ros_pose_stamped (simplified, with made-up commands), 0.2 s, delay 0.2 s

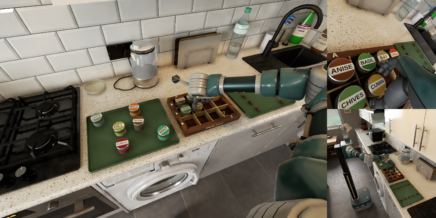R 539 -359 976, 0 0 -100, 61 -80 0, 61, tips 15 9 125, 24 85 126, 6 85 126, -10 40 66, -22 39 60. Base. Head -20 49. Camera 127 -32 1508, 62 -22 -75, -34 -94 0
pose: {position: {x: 0.5385, y: -0.3587, z: 0.9760}, orientation: {x: 0.948, y: 0.319, z: 0.000, w: 0.002}}
gripper: {position: 0.0609}
thumb: {thumb_x: 0.0152, thumb_y: 0.0087, thumb_z: 0.1246}
index: {index_x: 0.0241, index_y: 0.0846, index_z: 0.1258}
middle: {middle_x: 0.0065, middle_y: 0.0846, middle_z: 0.1255}
ring: {ring_x: -0.0098, ring_y: 0.0402, ring_z: 0.0656}
little: {little_x: -0.0216, little_y: 0.0388, little_z: 0.0596}
base: {forward: 0.0000, left: 0.0000, turn_left: 0.000}
head: {pan: -0.350, tilt: 0.848}

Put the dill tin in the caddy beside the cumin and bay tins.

pose: {position: {x: 0.5396, y: -0.3063, z: 1.0021}, orientation: {x: 0.946, y: 0.324, z: 0.000, w: 0.001}}
gripper: {position: 0.0658}
thumb: {thumb_x: 0.0152, thumb_y: 0.0067, thumb_z: 0.1246}
index: {index_x: 0.0241, index_y: 0.0876, index_z: 0.1258}
middle: {middle_x: 0.0065, middle_y: 0.0876, middle_z: 0.1255}
ring: {ring_x: -0.0098, ring_y: 0.0403, ring_z: 0.0654}
little: {little_x: -0.0214, little_y: 0.0388, little_z: 0.0597}
